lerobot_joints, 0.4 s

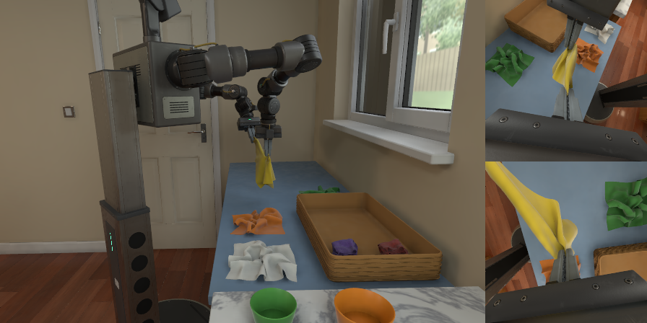R joints 101 27 -119 117 -59 -5 122, 465 -180 1042, 6 8 -99, 82 -58 0, 3. L joints 82 15 -91 83 -57 20 49, 511 -36 1079, -24 -59 -77, -93 37 0, 2. Torso joints 895. Base. Camera -449 -1094 1299, 63 75 -22, 76 -65 -2
{"right_j1.pos": 100.5, "right_j2.pos": 27.4, "right_j3.pos": -119.1, "right_j4.pos": 116.7, "right_j5.pos": -59.3, "right_j6.pos": -5.2, "right_j7.pos": 121.5, "right_grip.pos": 3, "left_j1.pos": 81.7, "left_j2.pos": 15.1, "left_j3.pos": -90.6, "left_j4.pos": 83.1, "left_j5.pos": -57.0, "left_j6.pos": 19.7, "left_j7.pos": 49.3, "left_grip.pos": 2, "t1.pos": 894.6, "forward.pos": 0.0, "left.pos": 0.0, "turn_left.pos": 0.0}

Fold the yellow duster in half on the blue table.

{"right_j1.pos": 100.1, "right_j2.pos": 31.2, "right_j3.pos": -120.3, "right_j4.pos": 120.8, "right_j5.pos": -56.0, "right_j6.pos": -9.8, "right_j7.pos": 121.9, "right_grip.pos": 39, "left_j1.pos": 85.0, "left_j2.pos": 14.1, "left_j3.pos": -90.9, "left_j4.pos": 84.1, "left_j5.pos": -60.0, "left_j6.pos": 19.9, "left_j7.pos": 50.2, "left_grip.pos": 0, "t1.pos": 895.3, "forward.pos": 0.0, "left.pos": 0.0, "turn_left.pos": 0.0}
